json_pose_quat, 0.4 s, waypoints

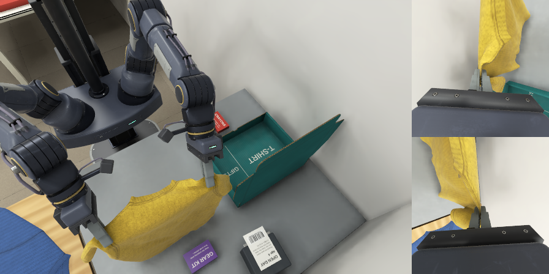R 691 -137 390, 65 5 -76, 76 0 65, 3. L 693 125 376, 63 -22 -74, -76 0 -65, 4. Base. Camera 887 -8 985, -43 27 -86, 53 85 0
{"right": {"position": [0.691, -0.137, 0.390], "rotation": [0.227, 0.656, 0.669, 0.263], "gripper": 0.003}, "left": {"position": [0.693, 0.125, 0.376], "rotation": [0.168, -0.630, 0.688, -0.317], "gripper": 0.004}, "base": [0.000, 0.000, 0.000]}

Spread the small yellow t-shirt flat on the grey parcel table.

{"right": {"position": [0.681, -0.137, 0.375], "rotation": [0.232, 0.654, 0.669, 0.265], "gripper": 0.000}, "left": {"position": [0.682, 0.126, 0.361], "rotation": [0.170, -0.630, 0.687, -0.321], "gripper": 0.002}}
